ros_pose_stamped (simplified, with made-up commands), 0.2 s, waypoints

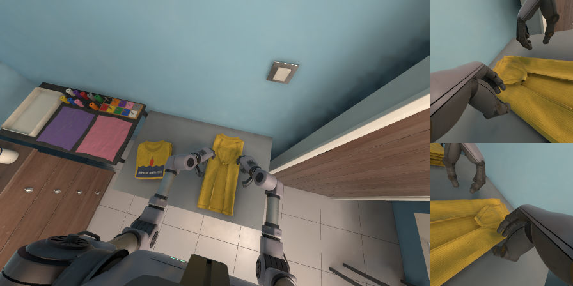R 421 -88 82, 0 11 -99, 83 55 6, 30, tips 14 25 124, 22 69 125, 5 69 125, -13 70 122, -33 70 109. L 415 100 82, 0 -11 -99, -86 50 -6, 30, tips 15 -24 124, 22 -69 125, 5 -69 125, -13 -69 122, -33 -70 110. Base. Camera 214 14 915, 35 9 -93, 25 -97 0
right_pose: {position: {x: 0.4212, y: -0.0880, z: 0.0823}, orientation: {x: -0.472, y: -0.880, z: -0.049, w: 0.027}}
right_gripper: {position: 0.0297}
right_thumb: {thumb_x: 0.0145, thumb_y: 0.0245, thumb_z: 0.1242}
right_index: {index_x: 0.0225, index_y: 0.0691, index_z: 0.1253}
right_middle: {middle_x: 0.0050, middle_y: 0.0693, middle_z: 0.1254}
right_ring: {ring_x: -0.0128, ring_y: 0.0695, ring_z: 0.1218}
right_little: {little_x: -0.0329, little_y: 0.0700, little_z: 0.1094}
left_pose: {position: {x: 0.4147, y: 0.0999, z: 0.0820}, orientation: {x: 0.497, y: -0.866, z: 0.047, w: 0.025}}
left_gripper: {position: 0.0300}
left_thumb: {thumb_x: 0.0148, thumb_y: -0.0242, thumb_z: 0.1241}
left_index: {index_x: 0.0225, index_y: -0.0692, index_z: 0.1254}
left_middle: {middle_x: 0.0050, middle_y: -0.0692, middle_z: 0.1254}
left_ring: {ring_x: -0.0128, ring_y: -0.0693, ring_z: 0.1221}
left_little: {little_x: -0.0329, little_y: -0.0700, little_z: 0.1096}
base: {forward: 0.0000, left: 0.0000, turn_left: 0.000}

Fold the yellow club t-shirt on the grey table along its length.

right_pose: {position: {x: 0.3823, y: -0.0874, z: 0.0822}, orientation: {x: -0.469, y: -0.881, z: -0.051, w: 0.030}}
right_gripper: {position: 0.0319}
right_thumb: {thumb_x: 0.0151, thumb_y: 0.0230, thumb_z: 0.1242}
right_index: {index_x: 0.0225, index_y: 0.0710, index_z: 0.1253}
right_middle: {middle_x: 0.0050, middle_y: 0.0708, middle_z: 0.1254}
right_ring: {ring_x: -0.0128, ring_y: 0.0710, ring_z: 0.1218}
right_little: {little_x: -0.0328, little_y: 0.0710, little_z: 0.1094}
left_pose: {position: {x: 0.3767, y: 0.0971, z: 0.0825}, orientation: {x: 0.497, y: -0.866, z: 0.049, w: 0.028}}
left_gripper: {position: 0.0327}
left_thumb: {thumb_x: 0.0148, thumb_y: -0.0227, thumb_z: 0.1241}
left_index: {index_x: 0.0224, index_y: -0.0707, index_z: 0.1254}
left_middle: {middle_x: 0.0050, middle_y: -0.0707, middle_z: 0.1254}
left_ring: {ring_x: -0.0127, ring_y: -0.0712, ring_z: 0.1216}
left_little: {little_x: -0.0328, little_y: -0.0716, little_z: 0.1096}
base: {forward: 0.0000, left: 0.0002, turn_left: 0.000}
